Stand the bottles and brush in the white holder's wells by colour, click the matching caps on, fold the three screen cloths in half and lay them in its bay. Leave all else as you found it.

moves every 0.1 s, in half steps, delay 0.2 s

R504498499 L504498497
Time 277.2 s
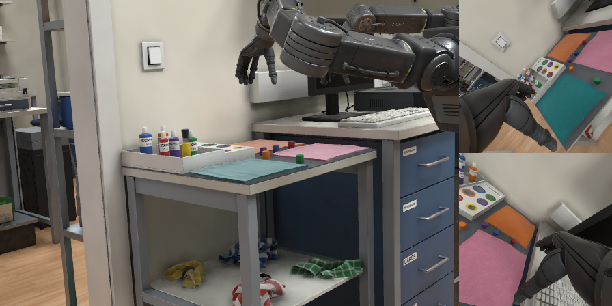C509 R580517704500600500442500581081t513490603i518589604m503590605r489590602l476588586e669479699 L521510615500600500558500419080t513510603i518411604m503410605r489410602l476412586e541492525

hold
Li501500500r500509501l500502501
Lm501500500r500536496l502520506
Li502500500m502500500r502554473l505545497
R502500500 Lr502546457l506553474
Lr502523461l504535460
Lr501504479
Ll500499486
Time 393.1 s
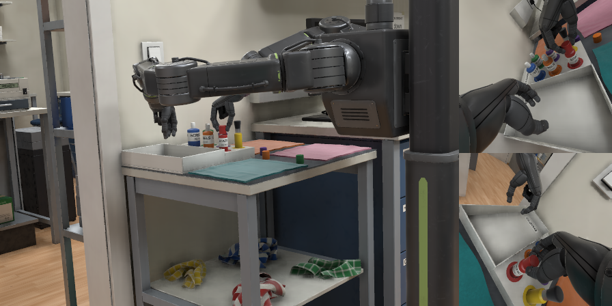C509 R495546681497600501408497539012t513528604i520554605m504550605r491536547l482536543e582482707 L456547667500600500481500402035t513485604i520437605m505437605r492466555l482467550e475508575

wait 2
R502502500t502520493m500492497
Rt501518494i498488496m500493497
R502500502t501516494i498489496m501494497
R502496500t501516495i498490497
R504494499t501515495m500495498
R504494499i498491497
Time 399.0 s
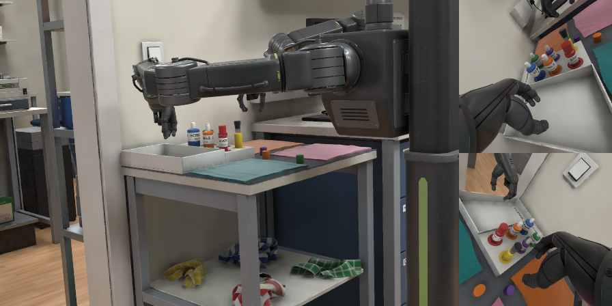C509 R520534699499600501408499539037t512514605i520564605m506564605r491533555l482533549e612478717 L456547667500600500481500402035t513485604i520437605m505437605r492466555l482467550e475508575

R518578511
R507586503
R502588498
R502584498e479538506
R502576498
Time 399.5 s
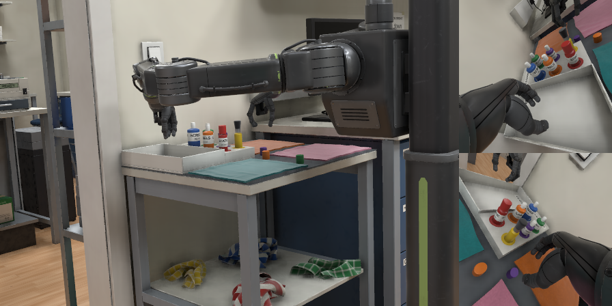C509 R524550702500600500408500539037t512514605i520564605m506564605r491533555l482533549e614486720 L456547667500600500481500402035t513485604i520437605m505437605r492466555l482467550e475508575

R502566500
R502556500
R502544500
R502532500
R502520498
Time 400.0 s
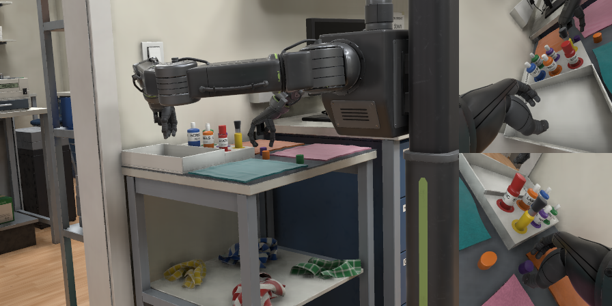C509 R524564702500600500408500539037t512514605i520564605m506564605r491533555l482533549e611493721 L456547667500600500481500402035t513485604i520437605m505437605r492466555l482467550e475508575

hold
hold
hold
Rt500502500i500499500m500498500
Rt500505500i500495500m500495500
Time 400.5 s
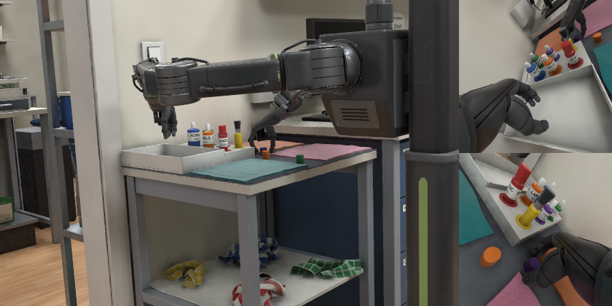C509 R524566702500600501408499539037t512514605i520564605m506564605r491533555l482533549e611494721 L456547667500600500481500402035t513485604i520437605m505437605r492466555l482467550e475508575

Rt500505500m500495500
Rt500505500i500496500m500495500
Rt500505500i500496500m500495500
Rt500505500i500496500m500495500
Rt500505500i500496500m500495500
Rt500505500i500496500m500495500
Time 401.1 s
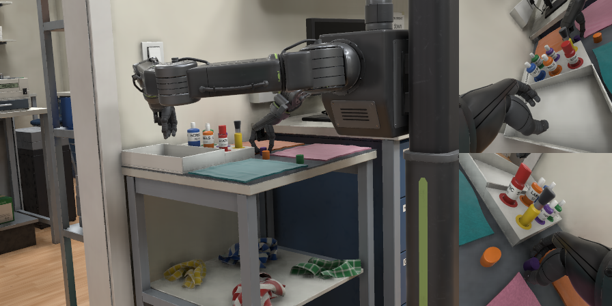C509 R524566702500600501408499539022t512522605i520557605m505556605r491533555l482533549e611494721 L456547667500600500481500402035t513485604i520437605m505437605r492466555l482467550e475508575

Rt500505500i500496500m500495500
Rt500500499i500496500m500499499
Rt500500499m500500499
Rt500507498i499499499m500496498
Rt501513497i499498499m500494498r500501498l501500499
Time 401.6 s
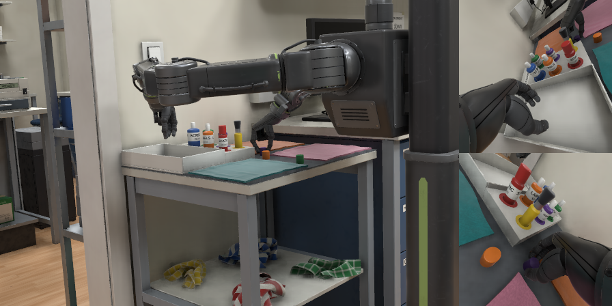C509 R524566702500600501408499539017t512523605i520552605m506553605r491533555l482533549e611494721 L456547667500600500481500402035t513485604i520437605m505437605r492466555l482467550e475508575

Rr500500497l501500498
Rt501510497i499496499
Rt501509498m499494498r500500498l501500498
Rr500500498l500500498
Rr500500498
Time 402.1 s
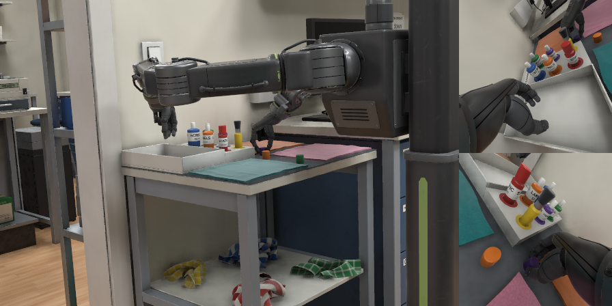C509 R524566702500600500408499539015t513526604i520554605m506553605r491534552l482533547e611494721 L456547667500600500481500402035t513485604i520437605m505437605r492466555l482467550e475508575

hold
Rr500500498l500501498
hold
R502496500
R502492500t500509497r500501499l500501499
R502482500
R502470500
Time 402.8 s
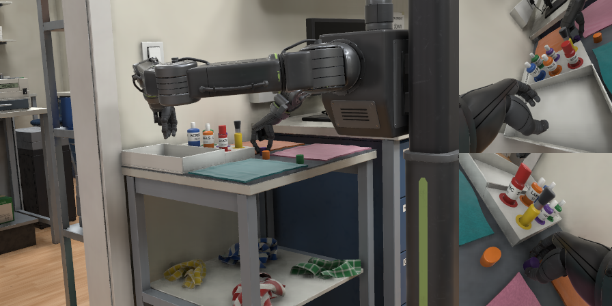C509 R524566702500600500408499539015t513525605i520553605m505552605r491533549l482534544e611494721 L456547667500600500481500402035t513485604i520437605m505437605r492466555l482467550e475508575

R502456500
R502440500t499509498r500501499
R502428500
R502420500
R502416498e513454492
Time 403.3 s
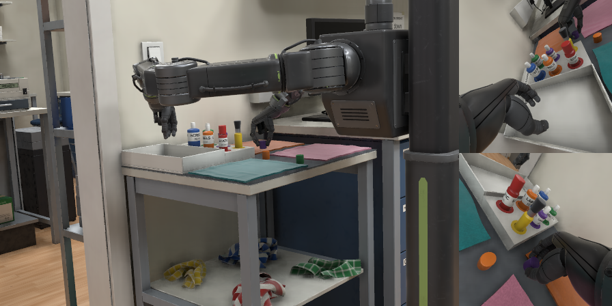C509 R524558702499600501408499539015t512525604i520553605m505552605r492535548l481535544e613489720 L456547667500600500481500402035t513485604i520437605m505437605r492466555l482467550e475508575

R502414498498498498500e512452490
R496414499
R486418501
R469428500
R449446501
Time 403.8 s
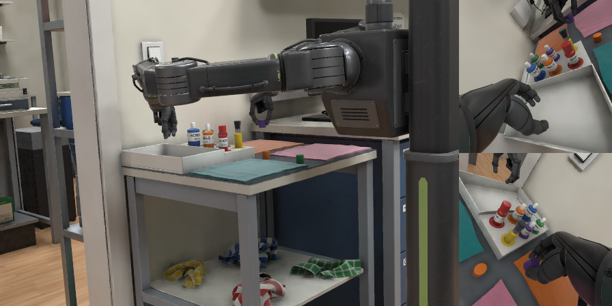C509 R523541702500600500408500538015t512525605i520553605m505552605r492535548l481535544e615480718 L456547667500600500481500402035t513485604i520437605m505437605r492466555l482467550e475508575

R431466503
R421484503
R417494503t500510497m500494498r500501499l500500499
R417498503t501512497i500495499
R421500503t501513496m500493497
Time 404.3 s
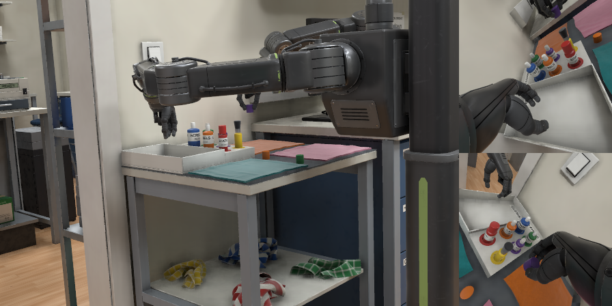C509 R511532703501600499408501538015t512525605i520553605m505552605r492535548l481535544e604478715 L456547667500600500481500402035t513485604i520437605m505437605r492466555l482467550e475508575

R427504501
R439512501m500492497
R458524502t501512497i499495498
R476534500
R490536502
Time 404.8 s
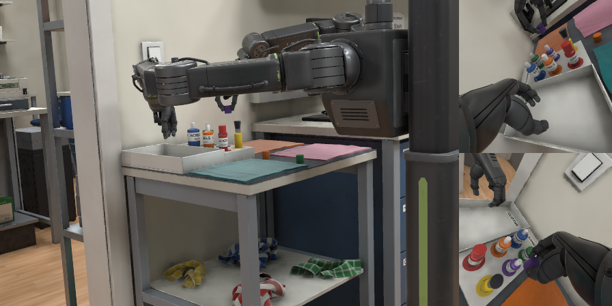C509 R496533703501600499408501538014t512526604i521553605m505552605r492536547l481535543e590480711 L456547667500600500481500402035t513485604i520437605m505437605r492466555l482467550e475508575

R498532500t500509497i499497499m500494497
R502524500t500509498
R502516500
Rm500495498
hold
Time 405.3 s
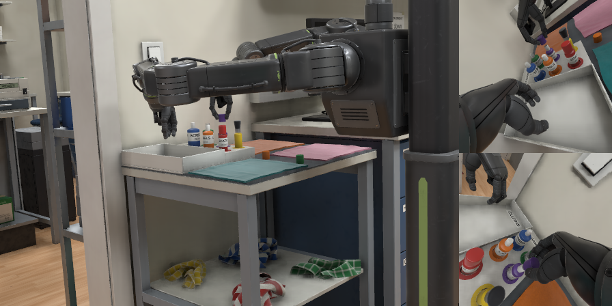C509 R493540704500600500408500538015t512525605i520553605m505552605r492536547l481535543e588483711 L456547667500600500481500402035t513485604i520437605m505437605r492466555l482467550e475508575

R504500499
hold
hold
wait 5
Rt501510497l501500500
hold
